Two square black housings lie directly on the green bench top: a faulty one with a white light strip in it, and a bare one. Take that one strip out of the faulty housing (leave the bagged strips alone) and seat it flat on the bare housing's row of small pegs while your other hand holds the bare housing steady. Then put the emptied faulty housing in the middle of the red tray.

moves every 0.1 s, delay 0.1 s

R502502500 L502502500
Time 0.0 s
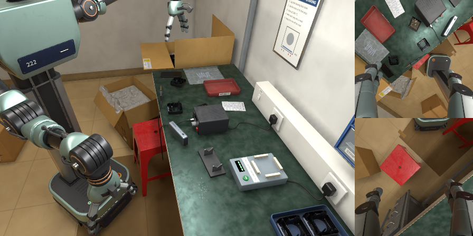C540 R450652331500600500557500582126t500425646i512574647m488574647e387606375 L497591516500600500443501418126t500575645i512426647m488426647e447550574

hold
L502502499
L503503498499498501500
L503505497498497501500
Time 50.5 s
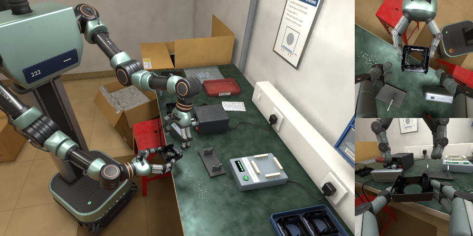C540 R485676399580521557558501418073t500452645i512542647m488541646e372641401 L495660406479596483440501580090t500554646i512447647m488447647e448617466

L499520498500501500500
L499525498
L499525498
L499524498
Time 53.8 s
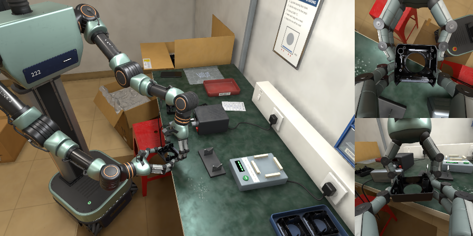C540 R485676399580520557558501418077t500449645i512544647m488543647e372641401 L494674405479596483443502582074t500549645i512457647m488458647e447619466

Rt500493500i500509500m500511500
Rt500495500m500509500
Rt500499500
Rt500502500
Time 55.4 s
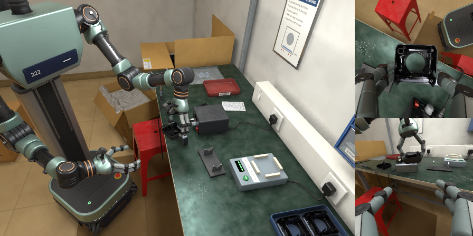C540 R447671397580523555557499418090t500446645i512553647m488553647e340654409 L498664432491596474444516581074t500549645i512457647m488458647e443635486

R466499510 L509500560499501494500
R479500507 L510502559500502496500
R491501503 L510504560502503497500
L509505559503504497500
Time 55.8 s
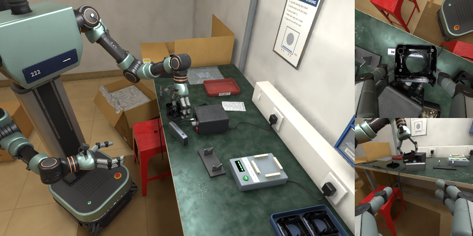C540 R433670401580521556557500418090t500446645i512553647m488553647e323654413 L501663459499596473447522582074t500549645i512458647m488458647e444640513

R502502500 L509506558504505498500
L509506560505507499500
L508506560506509500500
L507506560506512501500
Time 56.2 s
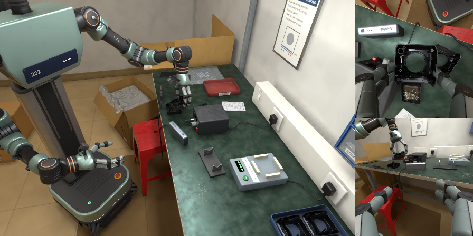C540 R433670401580521556558500418090t500446645i512553647m488553647e323654413 L504664485500598480456518588074t500549645i512458647m488458647e445632540

L507506560506514502500
L507506559507516503500
L506506559507519504500
L505506559507521505500
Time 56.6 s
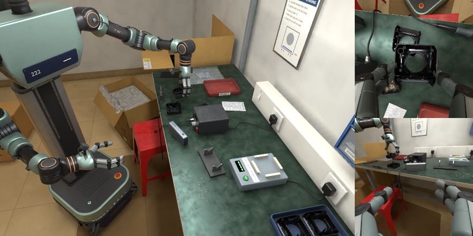C540 R433670401580521556558500418090t500446645i512553647m488553647e323654413 L506666511494599490477508597074t500549645i512458647m488458647e446617560

L503507559507521506500
L502508559506522507500
L500508559504524506500
L498509558502524506500
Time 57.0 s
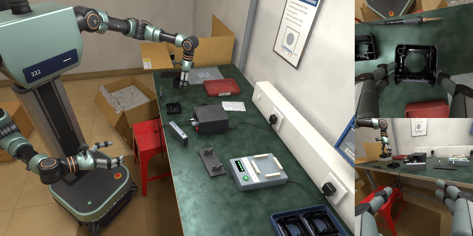C540 R433670401580521556558500418090t500446645i512553647m488553647e323654413 L506669538483599503510499600074t500549645i512458647m488458647e446606568

L496509555501524506500
L497512547501521506500
L500519532501515504500
L503526515501507502500
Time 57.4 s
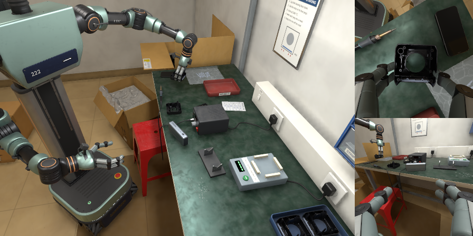C540 R433670401580521556558500418090t500446645i512553647m488553647e323654413 L502672561477597511542500591074t500549645i512458647m488458647e445592574

L504529506
L504527501
L504519500500500500500
L504512500
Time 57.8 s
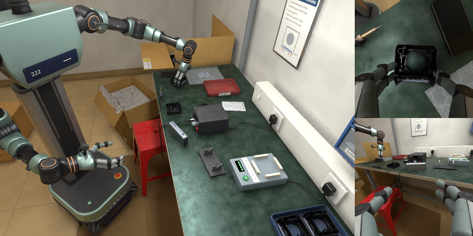C540 R433670401580521556558500418090t500446645i512553647m488553647e323654413 L502683563476596512545500589074t500549645i512458647m488458647e443605571

L504509500
L503508500
hold
hold
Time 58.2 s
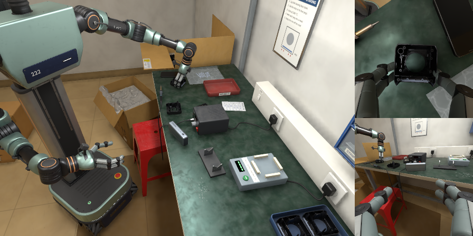C540 R433670401580521556558500418090t500446645i512553647m488553647e323654413 L502685563477597512545500589074t500549645i512458647m488458647e443608569

hold
Lt500488500i500509499m500509499
L504504500t500497500i500502500m500502500
L504503500t500501500i500499500m500499500
L504500501t500502500i500498500m500498500
L505490501t500503500i500497500m500497500
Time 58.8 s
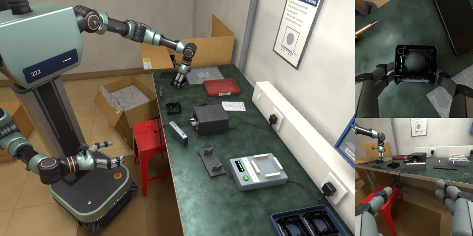C540 R433670401580521556558500418090t500446645i512553647m488553647e323654413 L502685563477597512545500589076t500550645i512456647m488457647e443609569

L506480499t500505500i500493500m500493500
L507472497t500512500i500485500m500485500
L508471493499499500500t500514500i500483500m500482500
L508478477496495500500t500509500
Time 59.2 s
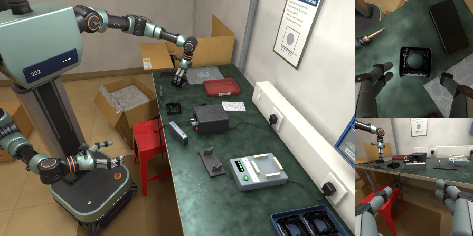C540 R433670401580521556558500418090t500446645i512553647m488553647e323654413 L503675562477597512545500589097t500559646i512445647m488445647e444601572

L505488460494491499500
L503495449493489497500
L500499443494488494500
L496501443496487490500
